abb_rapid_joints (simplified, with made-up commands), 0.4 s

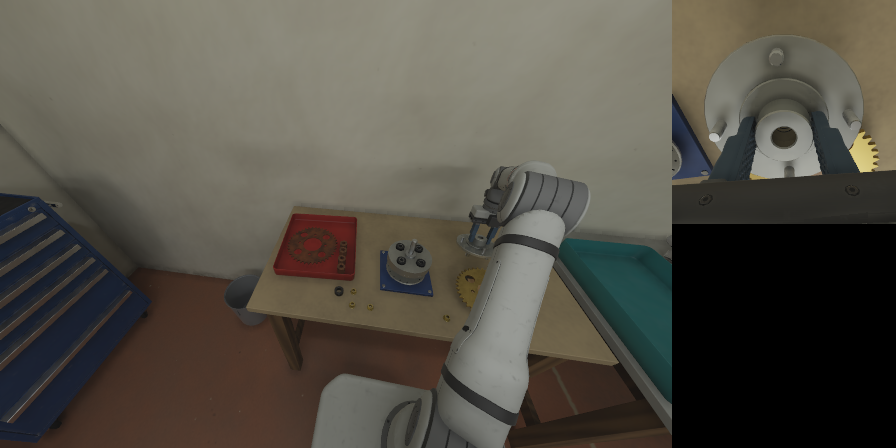R joints 21 48 68 -4 74 -17, 645 -242 126, -19 1 -98, -4 -100 0, 44. Torso joints 465. Base. Head 10 42. Camera 7 164 703, 73 13 -67, 18 -98 0
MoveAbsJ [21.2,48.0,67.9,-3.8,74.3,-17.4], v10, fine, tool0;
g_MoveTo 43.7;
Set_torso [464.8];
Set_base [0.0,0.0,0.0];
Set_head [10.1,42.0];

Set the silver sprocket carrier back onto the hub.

MoveAbsJ [17.6,36.3,77.4,-2.4,73.6,-15.5], v300, fine, tool0;
g_MoveTo 33.7;
Set_head [10.0,42.0];
